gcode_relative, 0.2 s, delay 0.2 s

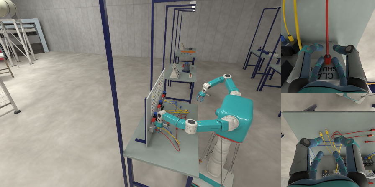R 403 -302 257, 25 7 -97, 45 88 18, 44, tips 0 -29 124, 29 0 123, 0 28 123, -29 0 123. L 594 464 208, 15 6 -99, -87 47 -10, 35, tips 0 25 123, 25 0 123, 0 -24 123, -26 0 123. Base. Camera 86 1409 1230, 53 -70 -48, -81 -59 -2

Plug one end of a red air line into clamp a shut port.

T1 G91 G1 X0.0 Y0.0 Z0.0 A0.0 B0.0 C0.0 S43.6
T2 G91 G1 X-11.1 Y-6.4 Z14.9 A0.1 B0.0 C-0.8 S50.6
T2 M100 (middle) 0.0 -2.0 -0.7
